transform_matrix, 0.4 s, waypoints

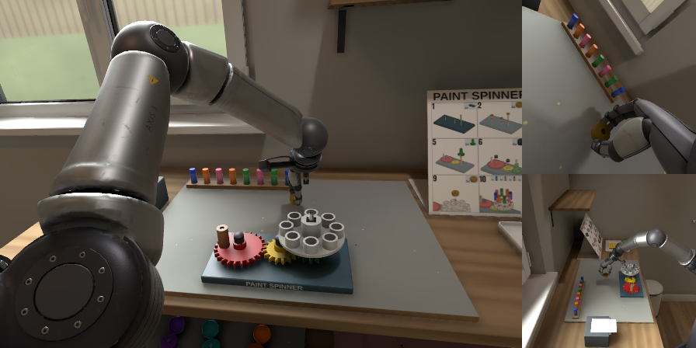R 445 -495 71, 0 0 -100, 96 -28 0, 23, tips 13 19 104, 20 55 106, 5 55 105, -9 36 47. Base. Camera -146 -245 435, 87 -25 -43, -30 -95 -6
matrix: 0.278 0.960 -0.002 0.445 0.960 -0.278 -0.004 -0.495 -0.004 -0.001 -1.000 0.071; gripper: 0.023; thumb: 0.013 0.019 0.104; index: 0.020 0.055 0.106; middle: 0.005 0.055 0.105; ring: -0.009 0.036 0.047
base: 0.000 0.000 0.000

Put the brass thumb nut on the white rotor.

matrix: 0.210 0.978 -0.001 0.361 0.978 -0.210 -0.006 -0.475 -0.006 0.000 -1.000 0.143; gripper: 0.008; thumb: 0.014 0.035 0.101; index: 0.019 0.048 0.104; middle: 0.005 0.049 0.103; ring: -0.008 0.035 0.048
